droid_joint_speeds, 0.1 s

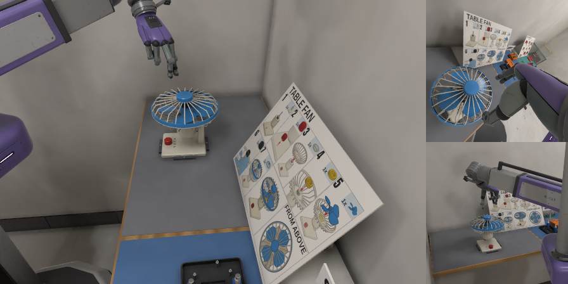R joints -65 103 111 -38 -109 94, 391 464 286, -1 0 -100, 77 -64 0, 80, tips 15 0 122, 24 95 122, 7 95 123, -9 31 78, -18 32 70. Torso joints 709. Camera 717 -220 596, -21 77 -61, 96 27 1

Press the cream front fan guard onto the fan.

done
